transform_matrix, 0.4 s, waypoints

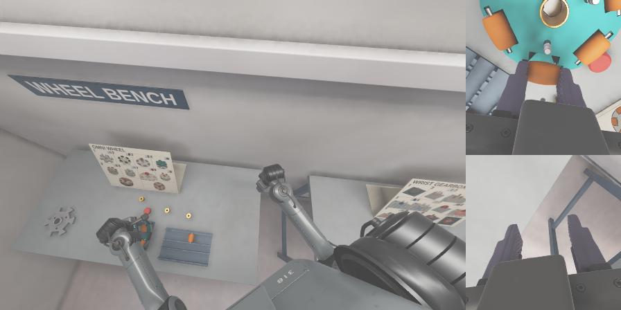R 300 -267 1001, 0 0 -100, 10 -99 0, 56. L 427 367 959, 0 0 -100, 99 -11 0, 37. Base. Camera 212 -30 1809, 36 -21 -91, -50 -87 0
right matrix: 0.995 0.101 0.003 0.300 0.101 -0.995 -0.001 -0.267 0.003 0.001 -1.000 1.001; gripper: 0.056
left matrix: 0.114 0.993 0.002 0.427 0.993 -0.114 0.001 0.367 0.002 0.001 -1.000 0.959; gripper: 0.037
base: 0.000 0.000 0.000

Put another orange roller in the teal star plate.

left matrix: 0.114 0.993 0.001 0.426 0.993 -0.114 0.001 0.368 0.001 0.001 -1.000 0.935; gripper: 0.057
